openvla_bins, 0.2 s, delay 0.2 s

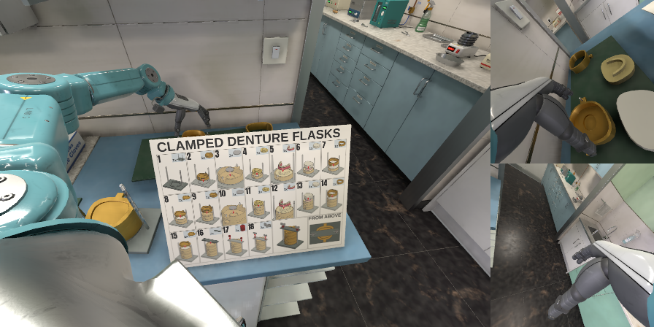R 490 222 -100, 0 72 70, 64 -54 55, 96, tips 15 -12 123, 21 106 124, 4 106 125. L -189 -127 768, 0 72 70, -83 39 -40, 96, tips 15 13 123, 24 -106 124, 7 -107 125. Base. Head 40 44. Camera 524, 0 -72 -70

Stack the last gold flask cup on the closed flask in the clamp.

128 128 128 128 128 128 255 128 128 128 128 128 128 128 128 128 128 138 138 127 129 129 255 128 128 128 128 128 128 128 128 128 128 128 128 128 128
